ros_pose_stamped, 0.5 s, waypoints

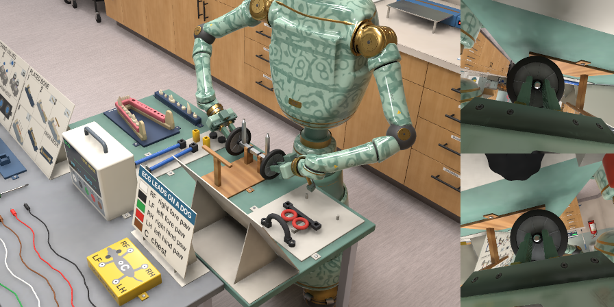R 309 -152 69, 10 87 -48, -99 12 1, 21. L 337 81 68, -11 -87 -48, 99 -13 0, 21. Base. Camera 1557 1097 1202, -58 -59 -56, -71 71 -2
right_pose: {position: {x: 0.3087, y: -0.1522, z: 0.0691}, orientation: {x: -0.570, y: 0.645, z: 0.340, w: 0.379}}
right_gripper: {position: 0.0210}
left_pose: {position: {x: 0.3371, y: 0.0811, z: 0.0683}, orientation: {x: 0.648, y: 0.568, z: -0.381, w: 0.335}}
left_gripper: {position: 0.0214}
base: {forward: 0.0000, left: 0.0000, turn_left: 0.000}

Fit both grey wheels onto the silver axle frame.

right_pose: {position: {x: 0.3087, y: -0.1578, z: 0.0702}, orientation: {x: -0.572, y: 0.644, z: 0.337, w: 0.381}}
right_gripper: {position: 0.0360}
left_pose: {position: {x: 0.3377, y: 0.0859, z: 0.0694}, orientation: {x: 0.643, y: 0.572, z: -0.381, w: 0.337}}
left_gripper: {position: 0.0364}
base: {forward: 0.0003, left: -0.0001, turn_left: 0.000}
